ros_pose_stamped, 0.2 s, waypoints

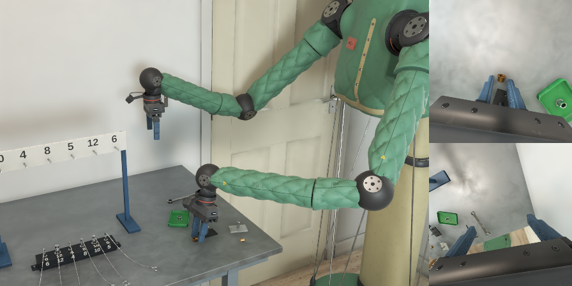R 870 -267 237, 0 0 -100, 0 -100 0, 110. L 826 172 16, 20 6 -98, 28 -96 0, 28. Camera 1254 1521 901, -31 -88 -36, -94 33 1
right_pose: {position: {x: 0.8695, y: -0.2665, z: 0.2370}, orientation: {x: 1.000, y: 0.000, z: 0.000, w: 0.001}}
right_gripper: {position: 0.1100}
left_pose: {position: {x: 0.8261, y: 0.1720, z: 0.0157}, orientation: {x: -0.984, y: -0.142, z: -0.104, w: 0.015}}
left_gripper: {position: 0.0282}

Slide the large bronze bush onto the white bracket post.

right_pose: {position: {x: 0.8694, y: -0.2665, z: 0.2371}, orientation: {x: 1.000, y: 0.000, z: 0.000, w: 0.001}}
left_gripper: {position: 0.0102}
